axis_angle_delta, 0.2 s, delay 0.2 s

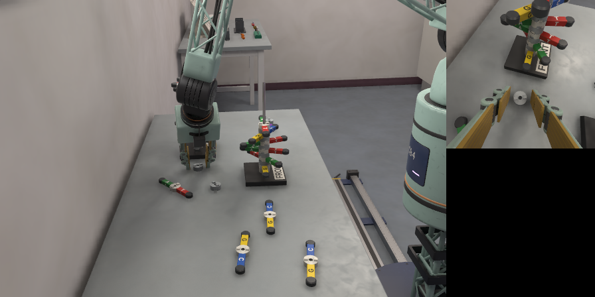R 768 -126 32, 7 -54 -84, -99 -12 0, 50. Camera 679 1141 645, 1 -91 -41, -100 1 -4

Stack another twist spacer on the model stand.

position: 0.0 0.0 0.0; rotation: -0.97 0.20 0.12 0.1; gripper: 1.9
